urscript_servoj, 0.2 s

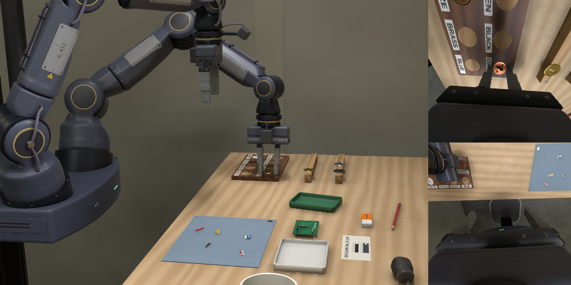R joints -46 38 -8 71 -11 84 41, 442 54 262, 0 0 -100, 0 -100 0, 110. L joints 13 50 18 77 -32 58 -78, 567 208 26, -1 -13 -99, 100 -7 0, 31. Torso joints 519. Camera 712 -1409 497, -17 96 -23, 98 17 -3
servoj([-0.7996, 0.6692, -0.1421, 1.2426, -0.1841, 1.4596, 0.7190]) # right
rq_move(0) # right
servoj([0.2322, 0.8762, 0.3166, 1.3473, -0.5562, 1.0177, -1.3551]) # left
rq_move(184) # left
set_torso([0.519])

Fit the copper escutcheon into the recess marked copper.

servoj([0.2339, 0.8759, 0.3174, 1.3467, -0.5550, 1.0192, -1.3573]) # left
rq_move(149) # left
